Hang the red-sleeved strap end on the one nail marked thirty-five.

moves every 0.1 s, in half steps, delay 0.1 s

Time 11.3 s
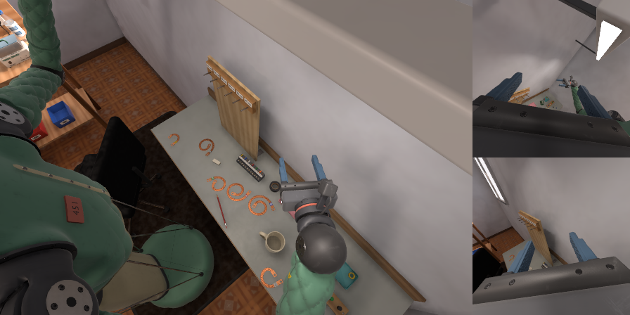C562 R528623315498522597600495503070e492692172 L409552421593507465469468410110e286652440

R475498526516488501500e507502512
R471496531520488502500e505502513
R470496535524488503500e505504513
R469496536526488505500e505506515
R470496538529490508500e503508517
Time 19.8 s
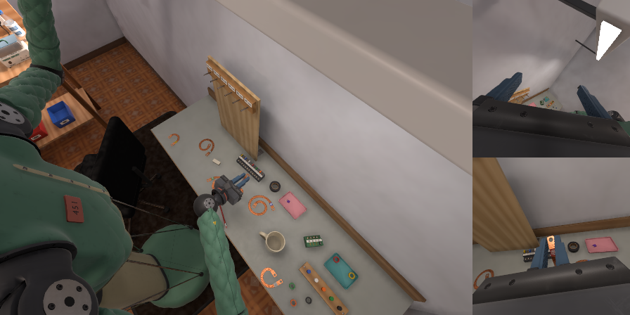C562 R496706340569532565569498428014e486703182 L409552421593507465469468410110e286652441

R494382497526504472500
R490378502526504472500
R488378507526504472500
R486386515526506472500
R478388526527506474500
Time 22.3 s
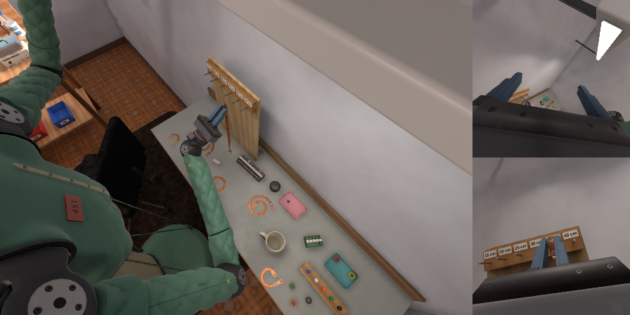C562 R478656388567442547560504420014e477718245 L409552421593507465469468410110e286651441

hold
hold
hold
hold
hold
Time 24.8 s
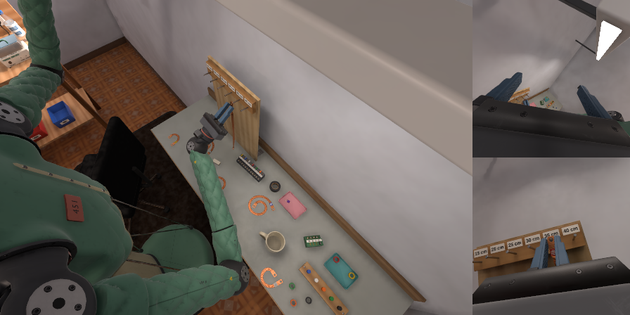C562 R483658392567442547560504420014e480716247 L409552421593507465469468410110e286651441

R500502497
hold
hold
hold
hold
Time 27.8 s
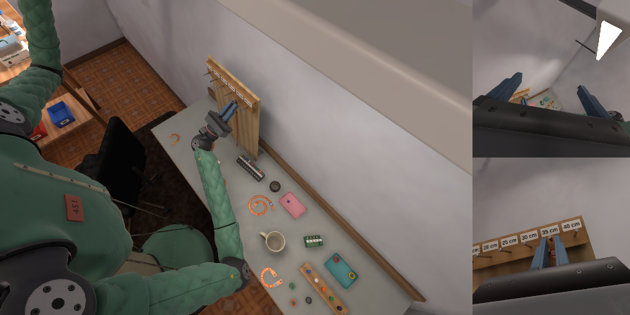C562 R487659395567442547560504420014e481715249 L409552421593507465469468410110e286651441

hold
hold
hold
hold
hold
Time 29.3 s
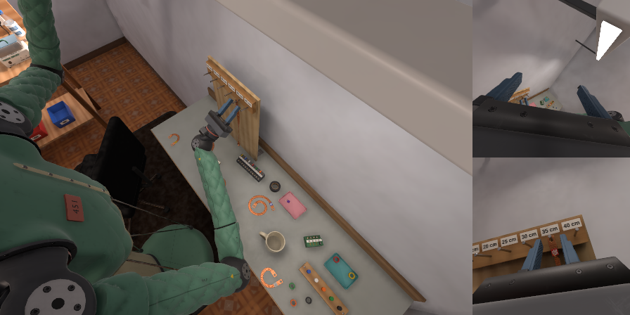C562 R488659395567442547560504420043e481715249 L409552421593507465469468410110e286651441

R500500494
R490498488
R475496480
R458492466e491506492
R443488452
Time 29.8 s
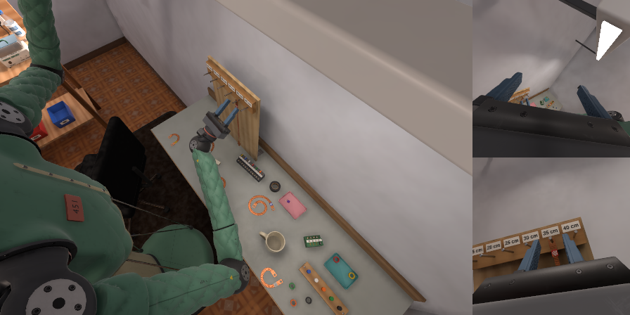C562 R485659393567442547560504420044e480716248 L409552421593507465469468410110e286651441

R427484440
R420482436
R423484439e472516480
R437486447
R455490460
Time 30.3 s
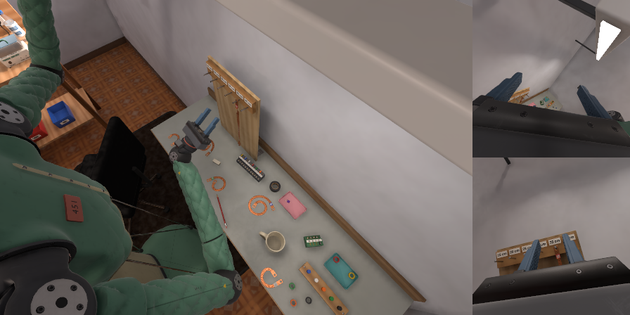C562 R466654379567443547560504420044e473720240 L409552421593507465469468410110e286651441

R472494474
R487498488
hold
hold
hold
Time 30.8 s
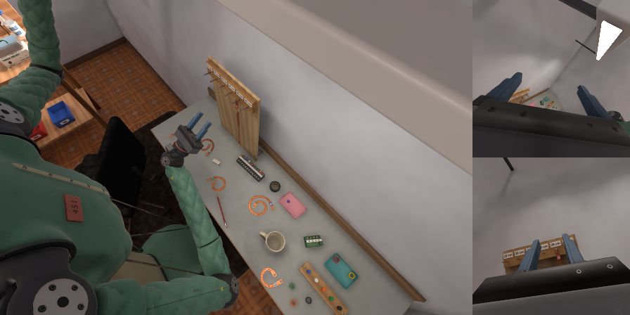C562 R461653375567443547560504420044e471722237 L409552421593507465469468410110e286651441

hold
hold
hold
hold
hold
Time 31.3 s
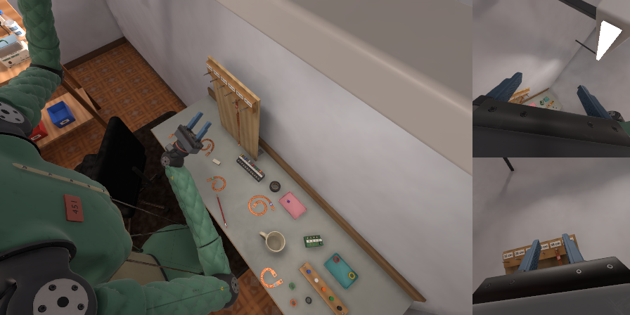C562 R461653375567442547560504420044e471722237 L409552421593507465469468410110e286651441

done
